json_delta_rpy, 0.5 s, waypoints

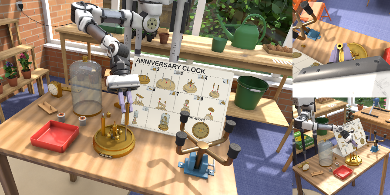R 832 85 161, 60 40 -70, 56 -83 1, 14. Base. Camera 1423 265 567, -85 -17 -50, -24 97 9

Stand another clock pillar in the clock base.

{"arm": {"position": {"x": 3.0, "y": 1.2, "z": -70.5}, "rotation": {"roll": -0.3, "pitch": 1.1, "yaw": 0.0}, "grip": 0.00}, "base": {"forward": 0.3, "left": 0.1, "turn_left": 0.0}}
